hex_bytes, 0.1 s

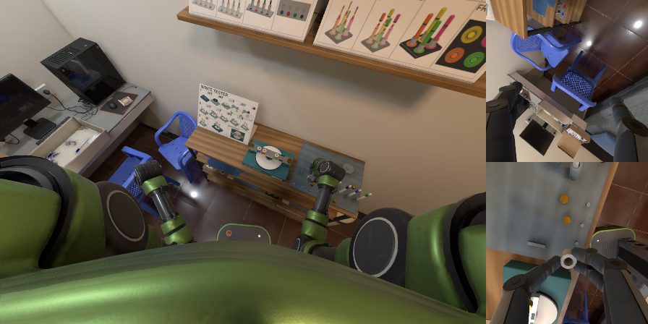R 383 855 333, 0 100 -1, -10 -1 -99, 14, tips 0 -16 144, 12 15 146, -12 16 146. L -435 765 270, -35 82 45, -13 44 -89, 126, tips 0 75 145, 12 -74 147, -12 -74 147. Base. Camera 990, 0 90 44, 100 0 0

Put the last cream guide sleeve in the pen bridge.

7077267977FF7F475FFF18008008008008008008008008008017FD803800800800000800800800800800800800800800800800800
